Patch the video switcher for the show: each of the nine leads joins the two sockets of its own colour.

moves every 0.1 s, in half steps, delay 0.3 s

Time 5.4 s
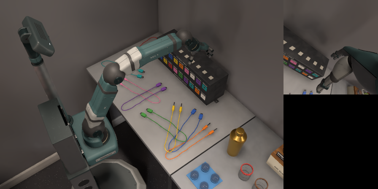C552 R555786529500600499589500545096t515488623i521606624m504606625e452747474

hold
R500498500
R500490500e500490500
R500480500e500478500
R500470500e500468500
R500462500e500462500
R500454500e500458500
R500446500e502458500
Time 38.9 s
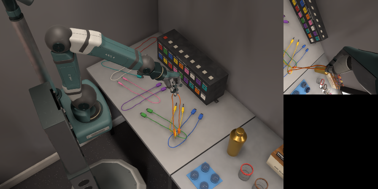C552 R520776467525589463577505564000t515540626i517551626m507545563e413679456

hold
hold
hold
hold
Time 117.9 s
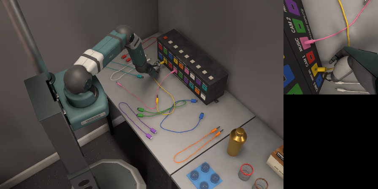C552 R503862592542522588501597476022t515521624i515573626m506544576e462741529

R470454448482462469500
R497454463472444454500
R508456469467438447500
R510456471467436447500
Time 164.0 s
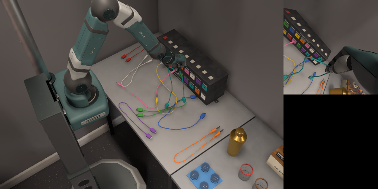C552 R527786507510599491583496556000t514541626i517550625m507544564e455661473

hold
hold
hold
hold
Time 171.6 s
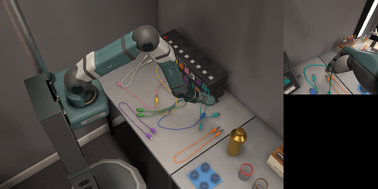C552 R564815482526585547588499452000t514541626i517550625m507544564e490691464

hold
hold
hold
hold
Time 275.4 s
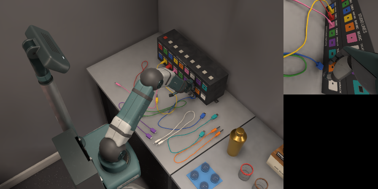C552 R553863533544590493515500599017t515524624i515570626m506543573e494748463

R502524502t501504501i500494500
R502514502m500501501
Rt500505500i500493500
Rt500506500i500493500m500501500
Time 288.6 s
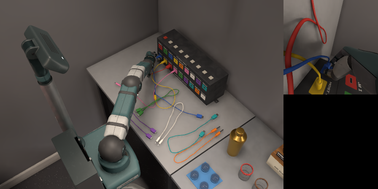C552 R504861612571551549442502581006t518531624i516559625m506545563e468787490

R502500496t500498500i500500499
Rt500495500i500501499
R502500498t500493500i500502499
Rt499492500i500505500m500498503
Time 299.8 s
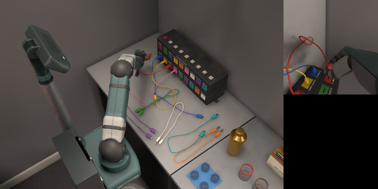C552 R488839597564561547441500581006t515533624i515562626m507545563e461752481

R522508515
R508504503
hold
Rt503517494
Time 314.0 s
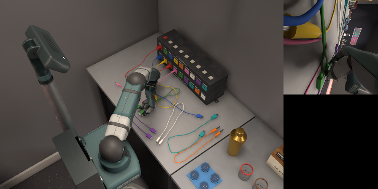C552 R475872508431561463547500412009t515530625i515563626m506544569e474779487

hold
Rt500498500
Ri500503500
R502500500500500498500
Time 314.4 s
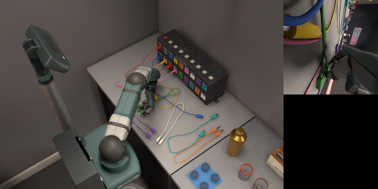C552 R475872508431561463547500412014t515526625i515566626m506544571e474779487

R506500503503504494500
R509498505503504492500
R509498507503504492500
R507500507503504492500
Ri500499500
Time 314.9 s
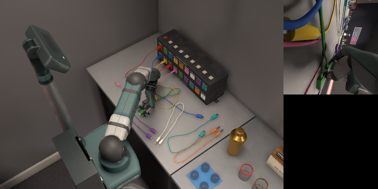C552 R475872508432564465546500411017t515525625i515569626m506544571e475778487

R502500500
hold
Rt501506500i500493500m500499504
hold
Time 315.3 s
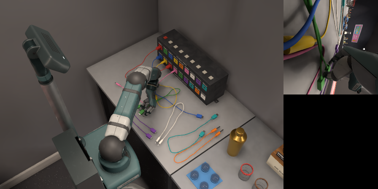C552 R477872509433567467543499410017t514525625i515569626m506544571e475777487

Rt500506500i500493500m500500503
Rt501506500i501492500
Rt501503499i501495499
Rt501507498i501491497m500500497
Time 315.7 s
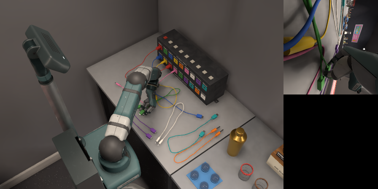C552 R477872510433567467543499410010t515528625i515564626m506543574e475777486

hold
Ri501492498m500500497
Ri501494499m500500497
Rm500500497
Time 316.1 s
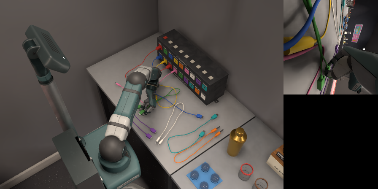C552 R477872510433567467544499410008t515529625i515562626m506544572e475777486

Rm500500497
Rt501509498i502491497m500500497
Rt501510498i502490497m500500497
R500490500502500500500t501511497i502489496m500500497
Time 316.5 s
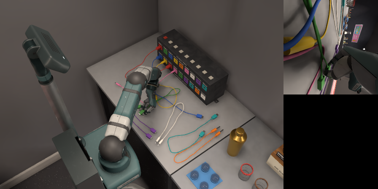C552 R477872510433567467544499410008t515530625i515562626m506544569e475777486

R500470500t501513497i502487496m500500497
R504454497511494509500t501510498i501490497m500500497
R513450490531482524500m500501498
R522458483550470537500
R527468479559458542500t501511497i502488497m500501499
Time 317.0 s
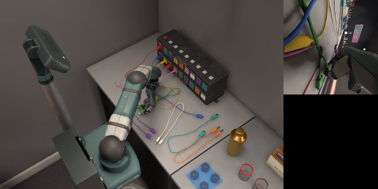C552 R477869510433567468544500410007t515530625i516561626m507544565e475774486

R527476481563448540500t501513496i502486496
R526478483564440535500t501515496i502484495
R524478483563436526500t501516495i503482494
R522476485560430520500t501517495i503480493
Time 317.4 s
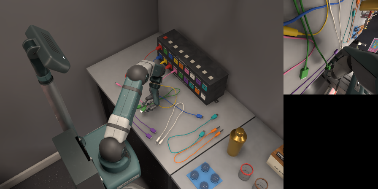C552 R481860506423558473558546432008t515531625i516562626m507545563e478752475

R521472495557424511500t501518494
R519470511556420503500
R516466528555418493500
R516462544554418485500
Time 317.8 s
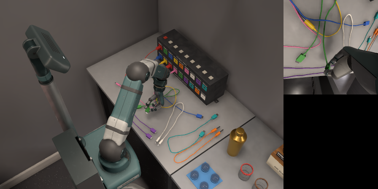C552 R487856502426557464565574484007t515531624i516562626m507545563e478740467

R515460552551416478500
R515460552548416472500
R513462552545418465500
R512462550542420459500
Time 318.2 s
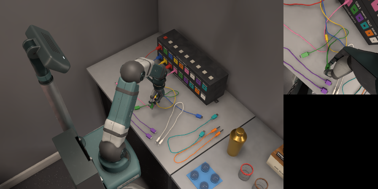C552 R492848509460580454553561560006t516532624i515562626m507545563e472727455

R511466554538424455500
R506472563534432452500
R500482581528442457500
R493492600522456467500
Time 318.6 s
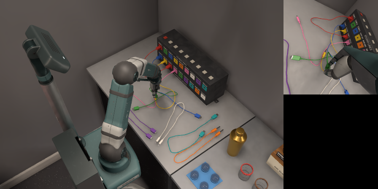C552 R497841519503595469520530593006t516532624i515562626m507545563e467722450

R487500615520464472500
R484502621517468474500t500517494i504479492
R484504621517470474500
R482504621517472474500
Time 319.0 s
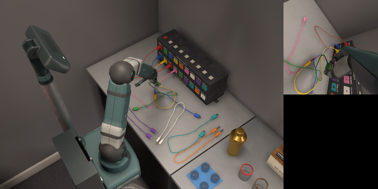C552 R498837541542591502480507598006t516532624i515562626m507545563e465724455

R482504623517474474500
R484504623517474474500
R501510615515482478500
R529516601512492483500
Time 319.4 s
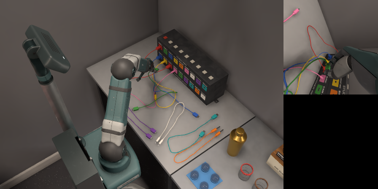C552 R496837567556580523460501591007t514531624i517561626m507545563e464735468

R546520579507498491500
R546518550504504497500
R533512526t503517495
hold
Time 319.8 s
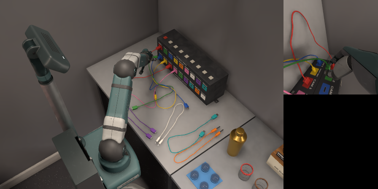C552 R500839591563568537450500586007t514531624i517561626m507545563e466751479

Rt503512497i501485495
R500500500t502508498i500489496
hold
Ri501490497
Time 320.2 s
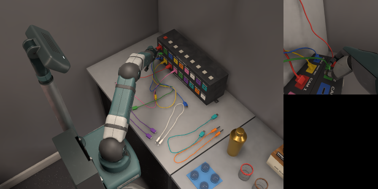C552 R505841596564567537451499587007t514531624i517561626m507545563e468756481

R504500501504500499500
R510502503511500495500
R515504506513500494500
R515502508511502495500
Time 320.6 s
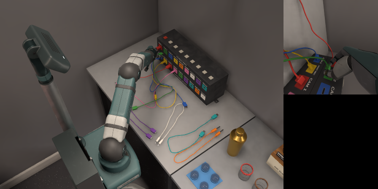C552 R505841596564567537451499587008t516530625i515561626m507545563e468756481

R511500507
R509500507
R507500505
R506500501
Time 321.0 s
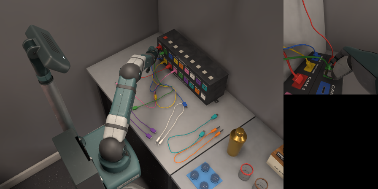C552 R508841598567562541451494587008t516530624i515561626m507545563e469758482

R506498501t500511497i502488496
R506496503t499513497i502486496
R508496503t500515496i503485495
Rt500517495i503484494
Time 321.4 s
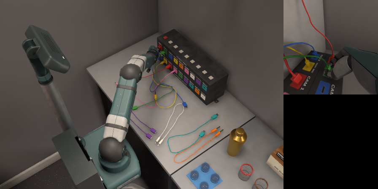C552 R509841599567562541452494587008t516530625i515561626m507545563e470759482

Rt501520494i503483494
Rt501521494i502483494
Rt501520494
hold
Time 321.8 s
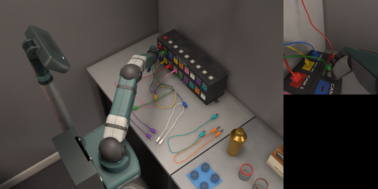C552 R509840599567562541452494587008t515529625i516559626m507545563e470759482

hold
R507500507t502526490i504477490
R513500510502502500500t502528490i504475489
hold
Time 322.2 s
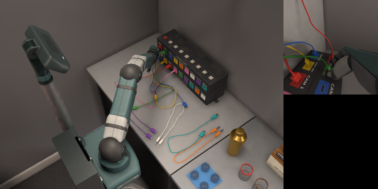C552 R509841599567562541452494588008t516529625i516560626m507545563e470759482

hold
hold
hold
hold
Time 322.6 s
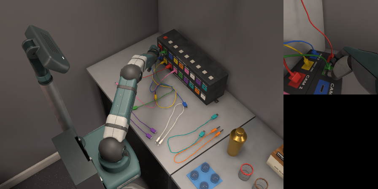C552 R510841600567561541453493588006t515531625i518559626m507545563e470760482

R509502505
R515504506
hold
Rt504526490
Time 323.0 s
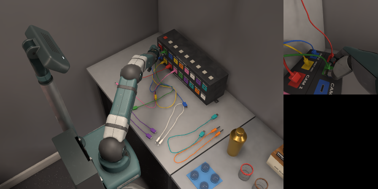C552 R510840600567561541453493588006t515531625i519559626m507545563e470760483

R512504504
hold
hold
R516504504500502500500t505529489i502473488
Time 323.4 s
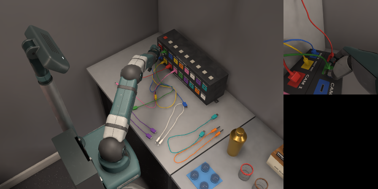C552 R511840600568561541453493588006t515531625i519559626m507545563e471761483

R521504507t505531487i502472486
hold
R520504505t503530488i505471486
hold
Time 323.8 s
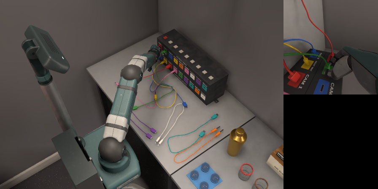C552 R511840601568561541453493588006t516531624i517560626m507545563e471761483

hold
R510502501t505541479i508461477
R502500498500500500500t504534485i507467483
R502500498t501512497i502488496
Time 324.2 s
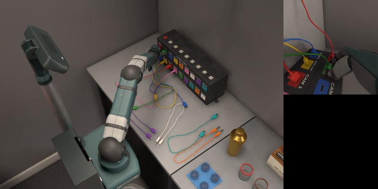C552 R511840601568561541453493588006t515532624i516560625m507545563e471761483

Rt501498500i500501500
R504500499t501496500i500503500
R502500500t500494500i499504500
R500500500500500500500t500492500i499508499m500498503
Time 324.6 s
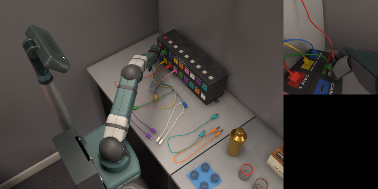C552 R511840600567561541453494588006t515532624i516560626m507545563e471760483

Rt500495500i499508499m500499503
Rt500498500i500504500m500499507
R496498498m500499507
R478486485500498500500m500500507
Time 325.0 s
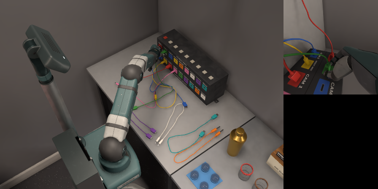C552 R512841600567561541453493588014t515526624i515566626m507545563e471760483

R455470470500496500500i500499500
R434460451502494502500m500500502
R427462438503498510500i500499500m500500502
R443482426508512531500t501509498i501490498m499500500
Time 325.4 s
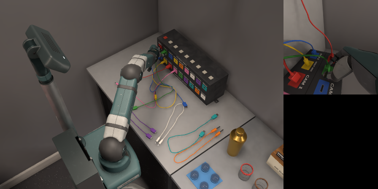C552 R509840599567561542452493587017t515524624i515570626m507543571e470758482

R466506417515528554500t500503500i500497500m499500501
R483522411521540571500t501513497i501487497m500500499
R492528408522544578500t500497501i500502501m500500501
R496530407524546580500t500497501i500503501
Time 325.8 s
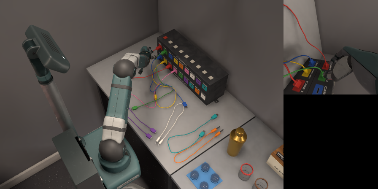C552 R494833584558569543457481588011t515528624i516565625m506543574e464740472

R498532409526546580500i499507501
R507534414528546578500
R518536422528546576500
R531536433528548576500
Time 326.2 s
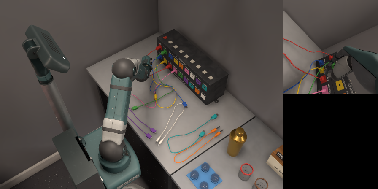C552 R491839567531585542499456590009t516529624i516564625m506543574e465735467

R542536441530548577500
R548536444533548575500
R548538444535546573500
R548538444537546571500
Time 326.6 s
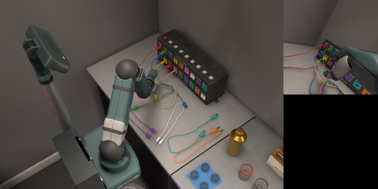C552 R494847549494581558561457566013t515527624i515567625m506543575e471737467

R545538449538542567500
R531536480526526546500
R517532510511512522500
R508520515503502506500
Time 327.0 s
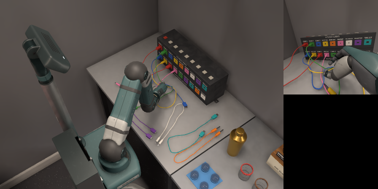C552 R503854538481555582594487531013t515527624i515567625m506543575e480746471

hold
hold
hold
R491510495
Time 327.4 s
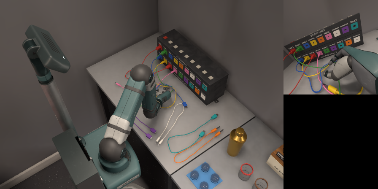C552 R506859539480544588598500522013t515527624i515567625m506543575e482752473

R479522491500498500500
R470530486500496500500
R468532486500496500500
R472538486500496500500
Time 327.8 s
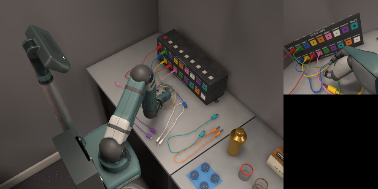C552 R504860538480544588597500523013t515527624i515567625m506543575e482753475

R479540491500496500500
R488536496
R496526498
R498514498
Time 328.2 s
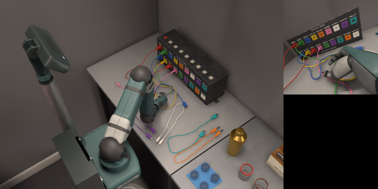C552 R498868535477544587597500526013t515527624i515567625m506543575e481761479

R500504500
hold
Rt499506500i500496500
hold
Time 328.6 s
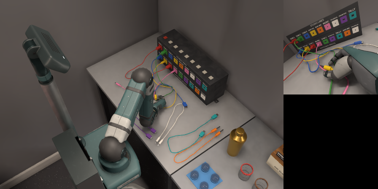C552 R497873535477544587597500526013t516527624i515567625m506543575e482764480

hold
Rt499505500i500496500
Rt499505500
Ri500496500
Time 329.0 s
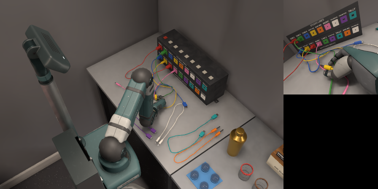C552 R497873535476544587597500526009t516530625i515565625m506543575e482764480

Rt499502499i500499500
Rt500506498i501495499m500500499
Rt499509497i501492498m500500497
Rt500507498i501494498
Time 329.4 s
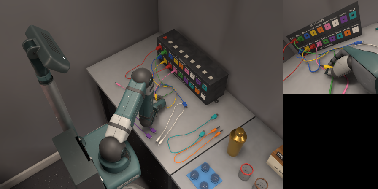C552 R497873535476544587597500526004t516534625i515562626m506543575e482764480

Rt499505499i500495499m500500497
Rm500500497
Rm500500497
R500498500m500500497
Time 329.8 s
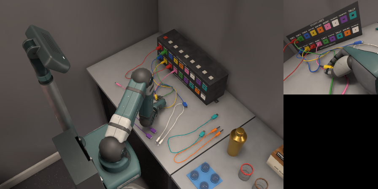C552 R497873535477544587597500526002t516535624i516561625m506543572e482764480

R500492498
R502484496
R504474497
R504468497500502500500
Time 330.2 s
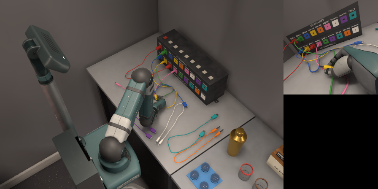C552 R497872535477544587597500526002t515535625i515561626m506544568e482763480

R503470494
R503474494
R501484496
R500494500
